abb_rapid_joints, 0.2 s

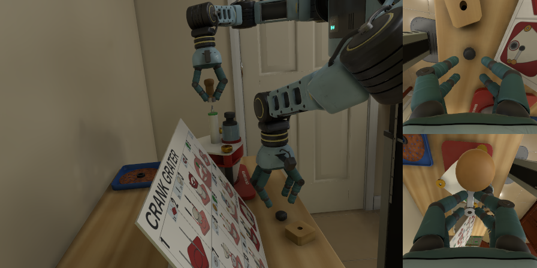R joints 92 35 -93 100 -85 82 61, 464 -78 274, -2 12 -99, -100 -7 1, 8, tips 19 -10 130, 19 13 131, -19 16 132, -19 -17 132. L joints 55 46 -96 115 -127 74 85, 334 144 52, 0 1 -100, 99 16 0, 38, tips 18 27 131, 19 -27 131, -19 -27 131, -19 27 131. Torso joints 811. Base. Camera 480 814 414, 2 -96 -27, -99 0 -10
T_ROB_R: MoveAbsJ [91.7,34.8,-93.0,100.0,-85.2,81.7,60.9], vmax, fine, tool0;
T_ROB_R: g_MoveTo 7.7;
T_ROB_R: Set_thumb [18.6,-10.4,130.3];
T_ROB_R: Set_index [18.6,13.5,130.8];
T_ROB_R: Set_middle [-18.6,15.9,132.0];
T_ROB_R: Set_ring [-18.6,-17.3,131.7];
T_ROB_L: MoveAbsJ [54.9,46.3,-96.4,115.3,-126.9,73.7,85.1], vmax, fine, tool0;
T_ROB_L: g_MoveTo 37.9;
T_ROB_L: Set_thumb [18.4,27.2,131.4];
T_ROB_L: Set_index [18.6,-26.9,131.0];
T_ROB_L: Set_middle [-18.6,-27.1,131.0];
T_ROB_L: Set_ring [-18.6,26.9,131.2];
Set_torso [811.3];
Set_base [0.0,0.0,0.0];

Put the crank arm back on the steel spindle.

T_ROB_R: MoveAbsJ [91.7,34.8,-93.2,100.2,-85.6,81.5,61.1], vmax, fine, tool0;
T_ROB_R: g_MoveTo 0.0;
T_ROB_R: Set_thumb [18.6,7.8,121.6];
T_ROB_R: Set_index [18.6,-13.4,115.9];
T_ROB_R: Set_middle [-18.6,-16.0,115.0];
T_ROB_R: Set_ring [-18.6,14.3,115.0];
T_ROB_L: MoveAbsJ [55.0,46.3,-96.4,115.3,-126.9,73.7,85.1], vmax, fine, tool0;
T_ROB_L: g_MoveTo 37.7;
T_ROB_L: Set_thumb [18.4,27.4,131.4];
T_ROB_L: Set_index [18.6,-26.7,131.1];
T_ROB_L: Set_middle [-18.6,-27.5,131.3];
T_ROB_L: Set_ring [-18.6,27.5,131.1];
Set_base [-0.1,-0.1,0.0];
